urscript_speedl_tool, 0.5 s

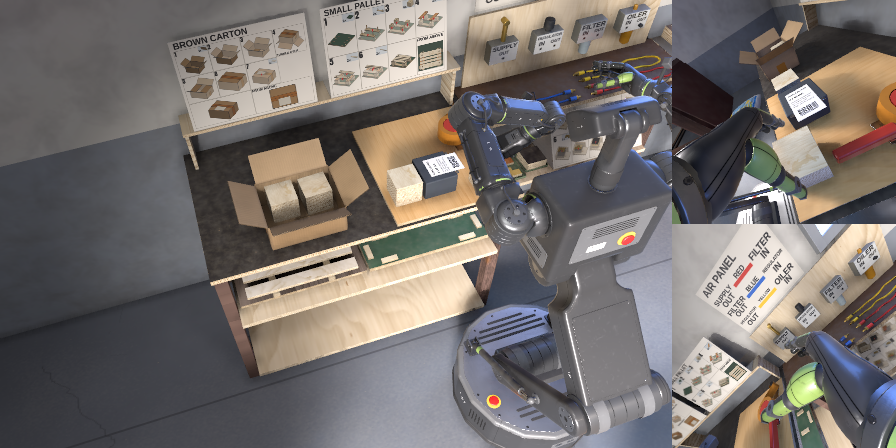R 719 1160 1496, -96 15 24, 26 9 96, 96, tips 15 -12 123, 21 106 124, 4 106 125, -13 107 122, -28 104 102. L 416 1343 1346, -14 98 17, 95 8 29, 96, tips 15 12 123, 21 -101 126, 4 -106 125, -13 -107 122, -28 -104 102. Base. Camera 1481, -4 77 63, 100 6 0

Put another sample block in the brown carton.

speedl(in_tool([0.000, 0.000, 0.000, 0.00, 0.00, 0.00]), a=5) # right
rq_move(0) # right
set_thumb([0.000, 0.000, 0.000]) # right
set_index([0.000, 0.000, 0.000]) # right
set_middle([0.000, 0.000, 0.000]) # right
set_ring([0.000, 0.000, 0.000]) # right
set_little([0.000, 0.000, 0.000]) # right
speedl(in_tool([0.002, 0.003, 0.092, 0.01, 0.00, -0.02]), a=5) # left
rq_move(0) # left
set_thumb([0.000, 0.000, 0.000]) # left
set_index([0.000, 0.000, 0.000]) # left
set_middle([0.000, 0.000, 0.000]) # left
set_ring([0.000, 0.000, 0.000]) # left
set_little([0.000, 0.000, 0.000]) # left
set_base([0.000, 0.000, 0.000])
